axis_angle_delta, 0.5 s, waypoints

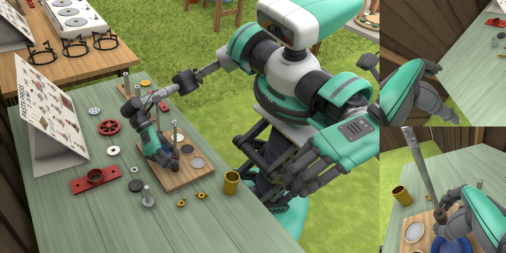R 514 -30 846, -61 38 -70, 52 85 0, 35, tips 15 22 124, 24 72 125, 6 72 125, -10 41 61, -22 40 55. L 459 398 1185, 0 0 -100, -95 30 0, 96, tips 15 12 123, 21 -106 124, 4 -106 125, -13 -107 122, -28 -104 102. Base. Camera 836 561 1592, -40 -63 -67, -86 51 3

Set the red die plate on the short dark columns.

right position: 2.8 -1.1 5.4; rotation: -0.49 -0.69 -0.53 7.0; gripper: 6.4; thumb: 0.0 -1.7 0.0; index: 0.0 1.7 0.0; middle: 0.0 1.7 0.0; ring: 0.0 -0.1 0.5; little: 0.0 -0.1 0.4
left position: 0.0 0.0 0.0
base: 0.0 0.0 0.0
